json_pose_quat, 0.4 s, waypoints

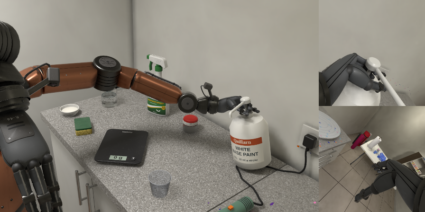R 586 100 1265, 0 0 -100, 100 0 0, 81, tips 13 -10 103, 18 89 104, 3 90 105, -11 90 102. L 378 844 1080, 98 16 -6, 16 -99 -1, 20, tips 13 2 104, 17 -32 94, 5 -29 91, -10 -81 102. Camera 962 20 1575, -71 54 -45, 60 80 1
{"right": {"position": [0.586, 0.100, 1.265], "rotation": [0.000, 0.708, 0.707, 0.000], "gripper": 0.081, "thumb": [0.013, -0.010, 0.103], "index": [0.018, 0.089, 0.104], "middle": [0.003, 0.090, 0.105], "ring": [-0.011, 0.090, 0.102]}, "left": {"position": [0.378, 0.844, 1.080], "rotation": [0.060, -0.726, -0.057, -0.682], "gripper": 0.020, "thumb": [0.013, 0.002, 0.104], "index": [0.017, -0.032, 0.094], "middle": [0.005, -0.029, 0.091], "ring": [-0.010, -0.081, 0.102]}}

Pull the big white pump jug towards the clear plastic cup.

{"right": {"position": [0.586, 0.101, 1.265]}, "left": {"position": [0.379, 0.845, 1.077], "rotation": [0.059, -0.727, -0.059, -0.682], "gripper": 0.026, "index": [0.017, -0.031, 0.093], "middle": [0.005, -0.042, 0.095]}}
